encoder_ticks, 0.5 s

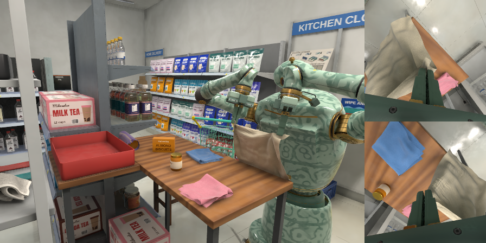R joints 129 26 -66 116 -136 145 159, 475 -88 188, 29 0 -96, -79 56 -24, 2. L joints 142 37 -82 120 149 -122 69, 481 128 185, 30 0 -95, 81 53 25, 2. Torso joints 107. Base. Camera 1204 544 374, -57 -80 -20, -82 58 2
3520,2346,1292,3371,500,3694,3855,2,3669,2472,1117,3410,3745,659,2831,2,107,0,0,2048

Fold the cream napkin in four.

3493,2343,1244,3265,477,3633,3787,0,3591,2447,1117,3301,3681,636,2751,0,107,0,0,2048
